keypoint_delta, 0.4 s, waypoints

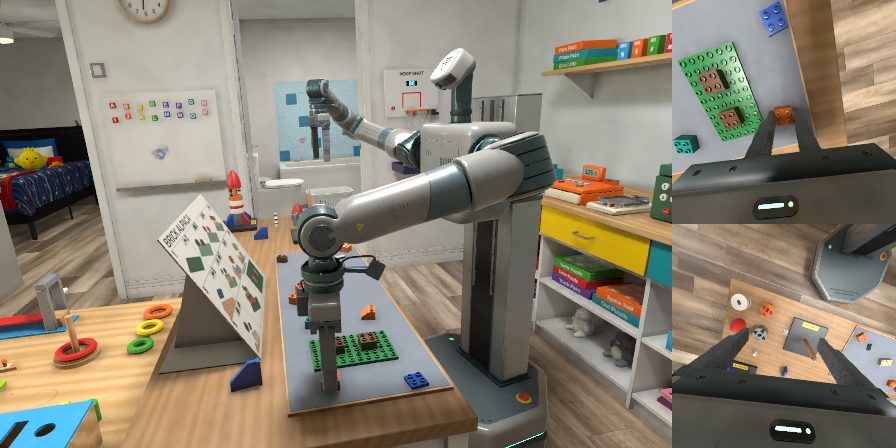R -68 173 1624, 0 100 0, 34 0 -94, 128. L -33 435 595, 0 100 0, 3 0 -100, 32. Base. Camera 1224, -1 27 96, 100 5 0

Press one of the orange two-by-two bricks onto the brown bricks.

R500500500 L500500500499500532501500468 B500501500
